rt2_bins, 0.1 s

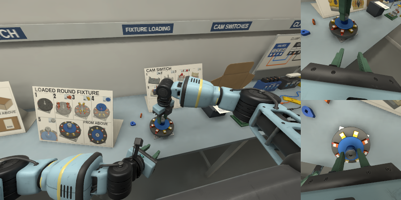R 508 -169 89, -1 0 -100, 49 -87 0, 38. L 355 -78 76, 56 -60 -57, -73 -68 0, 42. Base. Head -12 40. Camera 122 -18 573, 75 -16 -64, -21 -98 0

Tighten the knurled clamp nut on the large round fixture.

0 128 128 128 128 128 121 254 128 128 128 128 128 128 157 128 128 128 128 128
